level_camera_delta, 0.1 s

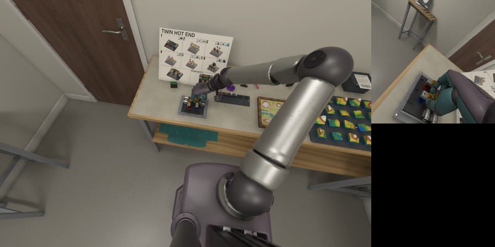R 67 705 510, -3 100 1, -98 -4 21, 8, tips 16 30 124, 15 62 126, 7 44 74, -10 41 66, -21 39 59. Base. Camera 791, 0 88 47, 100 0 0

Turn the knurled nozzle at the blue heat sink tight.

R500500500500500500501t491501500i509499500m500500499r500500500l500500500 B500500500
